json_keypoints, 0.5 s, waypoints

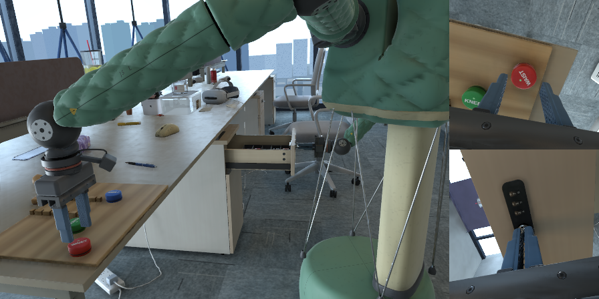R 450 -251 605, 87 49 0, 0 0 -100, 4. L 215 1049 810, -1 0 -100, -49 87 1, 49. Base. Camera -412 1295 1140, 64 -71 -29, -75 -66 -5
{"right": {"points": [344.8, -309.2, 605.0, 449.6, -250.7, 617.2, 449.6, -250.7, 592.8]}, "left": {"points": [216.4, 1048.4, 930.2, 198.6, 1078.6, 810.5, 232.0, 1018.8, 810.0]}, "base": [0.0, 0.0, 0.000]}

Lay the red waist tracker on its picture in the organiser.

{"right": {"points": [344.7, -308.5, 605.1, 449.5, -250.2, 615.3, 449.5, -250.1, 595.1]}, "left": {"points": [215.8, 1049.5, 898.1, 198.0, 1080.6, 778.1, 233.0, 1017.8, 778.2]}}
